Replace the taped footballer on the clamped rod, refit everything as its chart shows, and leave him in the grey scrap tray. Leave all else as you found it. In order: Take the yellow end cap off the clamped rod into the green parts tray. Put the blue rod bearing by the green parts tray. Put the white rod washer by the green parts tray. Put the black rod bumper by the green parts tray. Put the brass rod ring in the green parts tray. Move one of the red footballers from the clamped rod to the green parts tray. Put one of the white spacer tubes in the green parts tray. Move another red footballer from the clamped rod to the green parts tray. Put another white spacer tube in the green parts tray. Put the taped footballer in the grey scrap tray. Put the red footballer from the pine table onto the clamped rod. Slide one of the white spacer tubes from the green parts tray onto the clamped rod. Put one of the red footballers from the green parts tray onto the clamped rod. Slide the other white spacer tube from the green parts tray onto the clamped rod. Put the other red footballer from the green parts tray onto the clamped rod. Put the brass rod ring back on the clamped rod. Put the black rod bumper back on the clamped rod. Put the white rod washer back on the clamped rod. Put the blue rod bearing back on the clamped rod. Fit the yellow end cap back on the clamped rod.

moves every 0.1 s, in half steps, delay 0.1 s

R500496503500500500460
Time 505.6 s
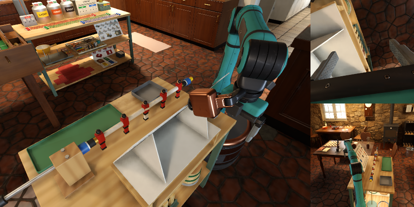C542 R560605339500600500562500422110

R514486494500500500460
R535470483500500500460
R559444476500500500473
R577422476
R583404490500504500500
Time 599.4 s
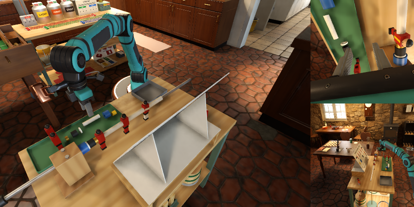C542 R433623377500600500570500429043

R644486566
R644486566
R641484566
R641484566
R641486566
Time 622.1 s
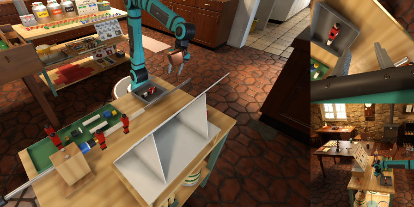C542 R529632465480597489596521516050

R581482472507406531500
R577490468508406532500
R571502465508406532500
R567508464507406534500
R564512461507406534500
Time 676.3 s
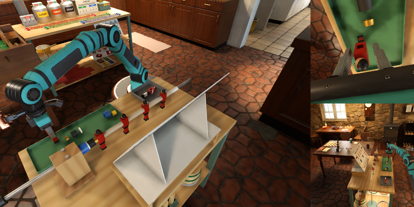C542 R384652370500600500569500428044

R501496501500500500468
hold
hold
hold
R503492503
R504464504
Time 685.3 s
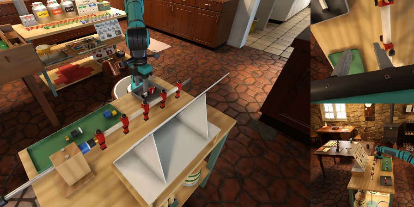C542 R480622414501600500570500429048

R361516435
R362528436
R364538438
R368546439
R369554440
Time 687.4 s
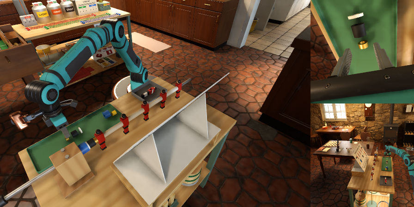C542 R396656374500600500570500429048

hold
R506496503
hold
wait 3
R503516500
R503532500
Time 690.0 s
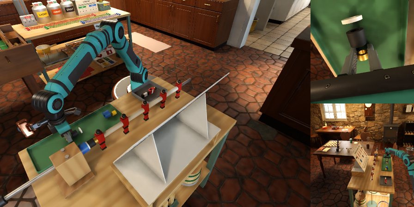C542 R397667374500600500569500428022

R512374511
R530374523
R558392541
R588426561
R611458577
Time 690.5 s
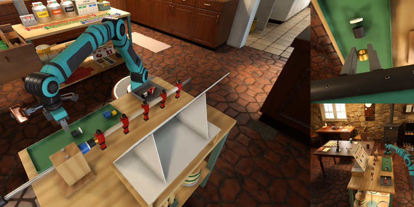C542 R401646376500600500569500428022

R623478585
R627488589500498500500
R629492591
R629492591
R630492589
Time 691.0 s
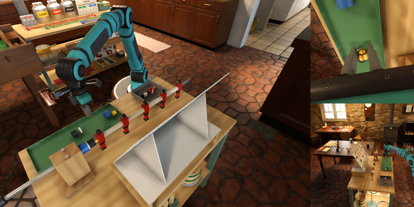C542 R424641392500600500570500428022

R630492589
R629492591
R629494591
R629492591
R629494591
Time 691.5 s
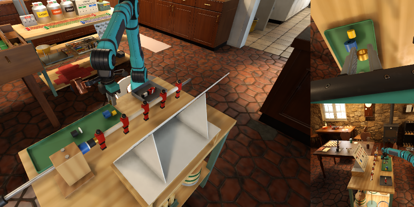C542 R450640410500600500570500428022

R627492589
R627494589
R627492589
R629494591
R629492591
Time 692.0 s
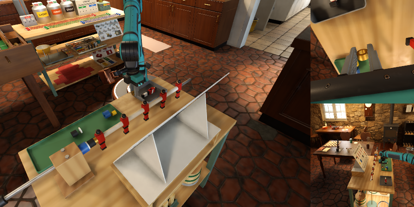C542 R475639427499600500570500428022

R629494591
R627492589
R627494589
R627492589
R629492591
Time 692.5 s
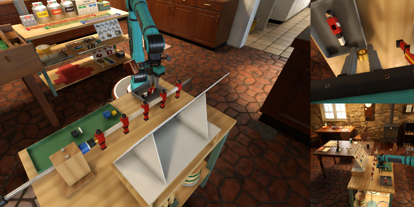C542 R501639445499600499570500428022

R629492591
R627492589
R629494588
R629494588
R631496574
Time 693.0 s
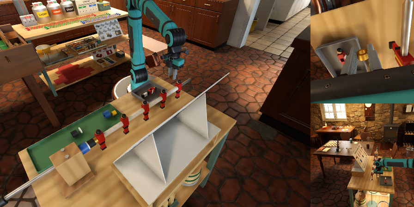C542 R526638462499600499570500428022

R632500550
R623504512
R604510471
R569510447
R532506440
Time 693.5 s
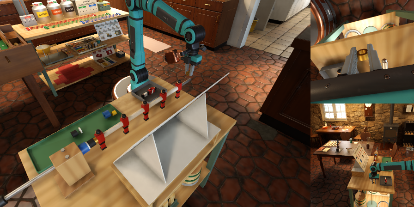C542 R551638470499600500570500428022

R507502455
R496498475
hold
R497498497
hold
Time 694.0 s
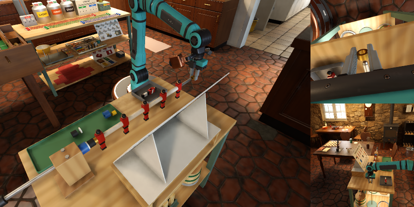C542 R555640462500600500570500429022

hold
hold
hold
R496496502
R494496503
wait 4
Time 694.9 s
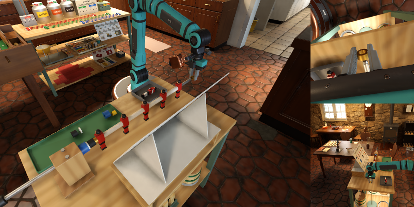C542 R555640461500600500570500428022

R488498492
R478498482
R464498466
R452496455
R437496441
R429496433
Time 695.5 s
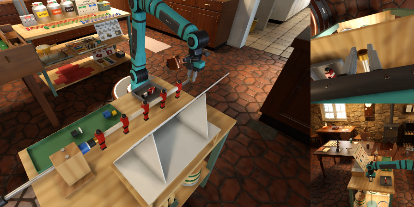C542 R550640457500600500570500429022

R430498434
R436498443
R451498456
R464496469
R477496481
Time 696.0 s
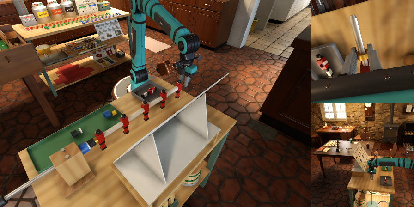C542 R538640445500600500570500429022

hold
hold
hold
R499498501
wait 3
R499498501500500500530
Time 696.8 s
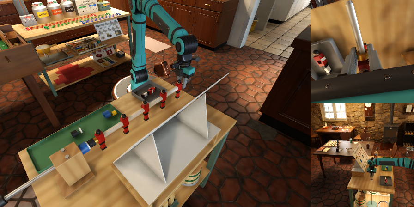C542 R536640442500600500570500428022

hold
hold
R497496503
R497484503
R497454500
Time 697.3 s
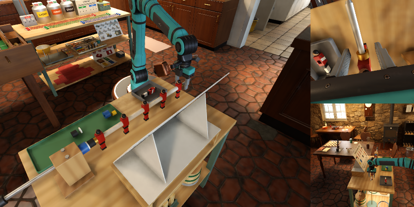C542 R535640442500600500570500428052

R496420499
R491390497
R477384492
R450406480
R418438464
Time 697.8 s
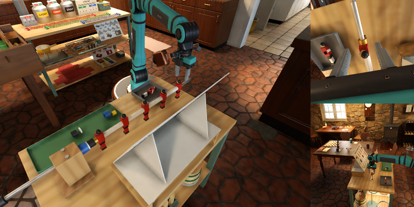C542 R534623441500600500570500428052

R391470450
R375488443
R367498440
R362500439
R361502438
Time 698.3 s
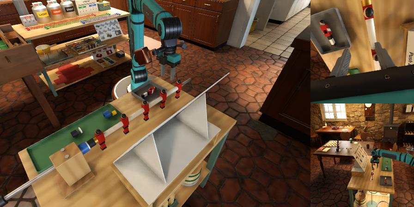C542 R512618431501600501570500428052

R359504436
R361506438
R361508438
R362514436
R362522436
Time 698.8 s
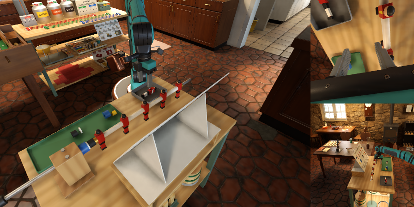C542 R485619419501600501570500429052

R364528438
R365536439
R368544442
R371552442
R374556442
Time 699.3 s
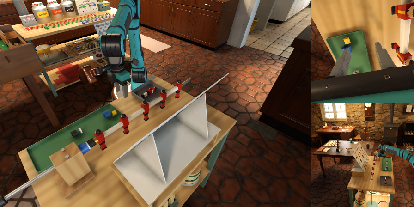C542 R458626406501600501570500428052

R375560443
R375564443
R377566444
R377564444
R378564443
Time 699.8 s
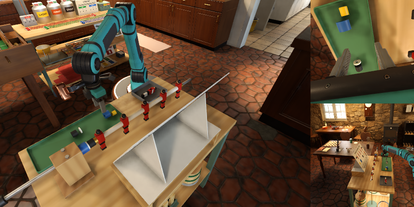C542 R433639395501600501570500428052

R379564444
R385560447
R395554454
R411544460
R431536468
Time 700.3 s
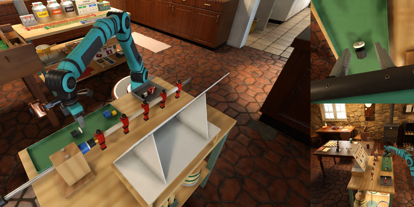C542 R410651384501600501570500428052

R451524479
R473512488
hold
hold
R501498501
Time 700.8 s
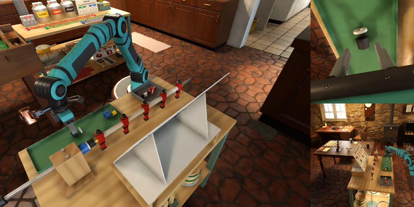C542 R402655380500600500570500428052

hold
hold
hold
hold
R506496503
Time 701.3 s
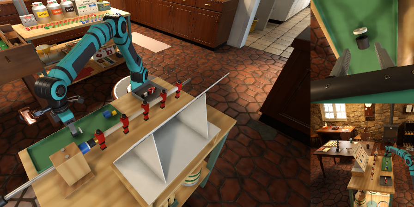C542 R402655380500600500570500428052

hold
hold
hold
hold
hold
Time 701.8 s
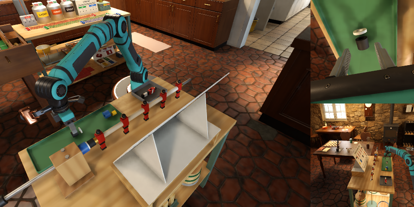C542 R402655380500600500570500428052

hold
hold
hold
hold
hold
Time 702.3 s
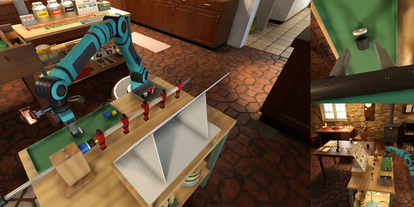C542 R402655380500600500570500428052

hold
R501514501
R501532501
R501548501
R501552501
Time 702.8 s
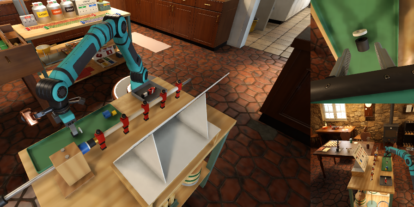C542 R402658380500600500570500428052

R501544501
R501534501
hold
R503508503
hold
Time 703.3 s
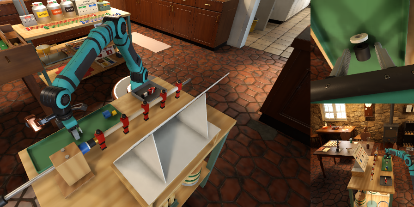C542 R402666380500600500570500428052

hold
hold
hold
hold
hold
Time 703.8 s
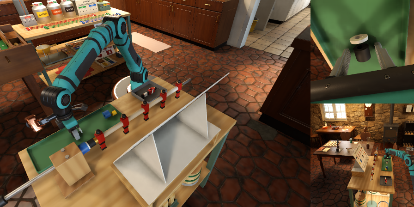C542 R402667380500600500570500428052

hold
hold
hold
R501498501500502500471
hold
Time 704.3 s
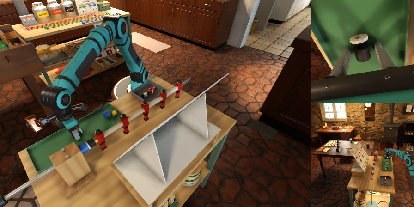C542 R402667380500600500570500428052

hold
R501496501
R501488501
R503458503
R507424507
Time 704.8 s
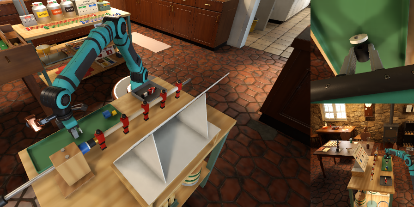C542 R402666380500600500569500428026

R528400520
R552398535
R582418555
R605444572
R621466581
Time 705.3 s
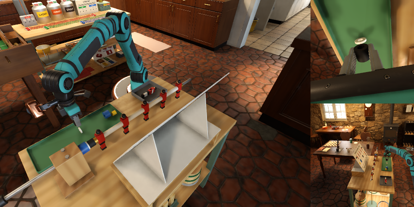C542 R411649385500600500569500428026

R627478587
R629482588500498500500
R630482589
R630482589
R630482589
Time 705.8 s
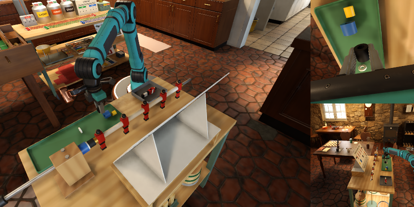C542 R436645402500600500570500428026

R629482588
R629482588
R629482588
R629482588
R629482588
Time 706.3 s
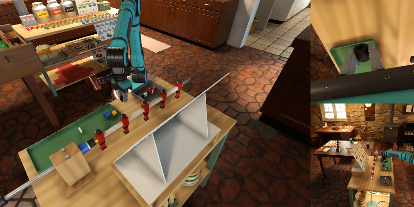C542 R462642419499600500570500428026

R629482588
R629482588
R629484588
R627484587
R627482587
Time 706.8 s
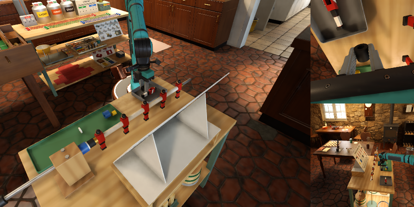C542 R487639436499600500570500428026

R627482587
R627482589
R629482588
R627482589
R629484588
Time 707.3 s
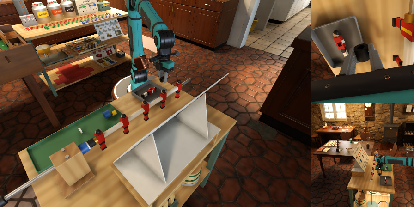C542 R513636453499600500570500428026

R629484588
R629484585
R630486578
R630498551
R627514520
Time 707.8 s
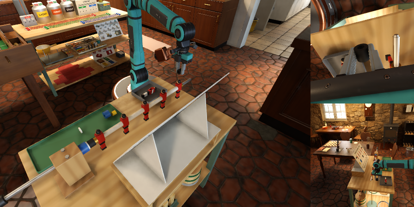C542 R538634470499600499570500428026

R607528480
R579534454
R541528442
R513518449
R496506466
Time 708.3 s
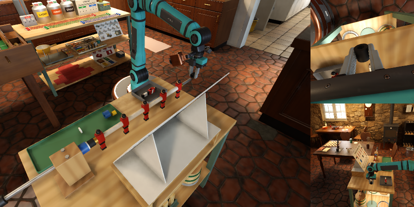C542 R556639465499600500570501428026

hold
R497498494
hold
hold
hold
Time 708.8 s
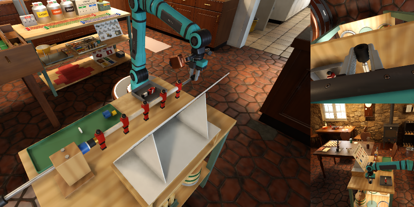C542 R555640461500600500570500428026

hold
hold
R494498503
hold
hold
